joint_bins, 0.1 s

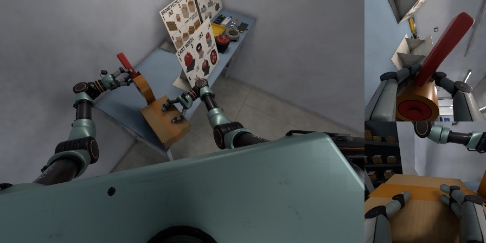R joints 26 -3 56 68 -111 -22, 449 -3 119, -42 87 -25, 88 46 13, 60, tips 0 -40 145, 12 37 147, -12 38 146. L joints 34 14 52 99 -74 77, 673 152 220, 41 -91 -5, -14 -12 98, 20, tips 0 17 145, 12 -14 145, -12 -26 148. Torso joints 796. Base. Camera 113 -11 716, 42 -8 -90, -19 -98 0

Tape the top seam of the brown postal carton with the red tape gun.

128 128 128 128 128 128 118 128 128 128 128 128 128 128 128 128 130 127 121 129 127 122 10 128 127 128 128 128 128 128 128 128 128 128 128 128
